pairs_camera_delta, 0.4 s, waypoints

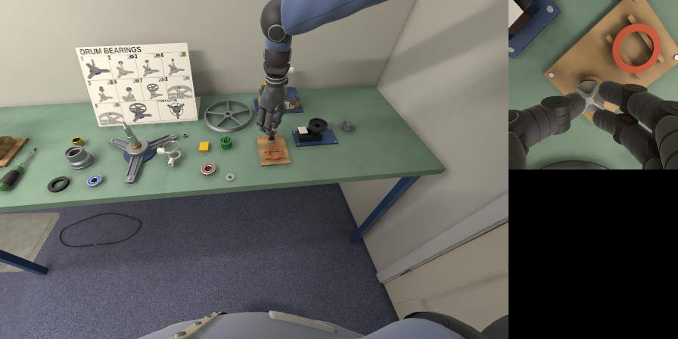R 66 -155 810, 0 64 77, -63 60 -50, 9, tips 0 -19 175, 15 14 178, -15 10 177. Base. Camera 605, 0 -64 -77

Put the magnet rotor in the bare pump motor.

position x=+0 y=-7 z=-8 rotation rx=+0.1 ry=+0.0 rz=+0.0 grip=-9 thumb thumb_x=+0 thumb_y=+7 thumb_z=-2 index index_x=+0 index_y=-9 index_z=-3 middle middle_x=+0 middle_y=-5 middle_z=-2
